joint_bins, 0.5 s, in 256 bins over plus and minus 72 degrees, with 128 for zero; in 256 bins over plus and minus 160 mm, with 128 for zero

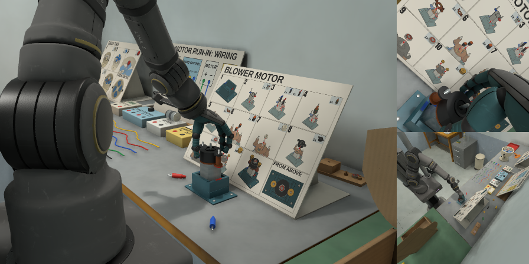R joints -50 26 -13 116 117 -22 -80, 452 233 105, 1 0 -100, 100 -7 1, 60, tips 13 3 105, 18 76 106, 3 76 106. Torso joints 572. Base. Camera -48 -418 411, 55 77 -30, 81 -58 -1

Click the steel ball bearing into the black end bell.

135 118 136 127 140 120 111 191 128 128 128 128 128 128 128 128 128 128 128 128 128
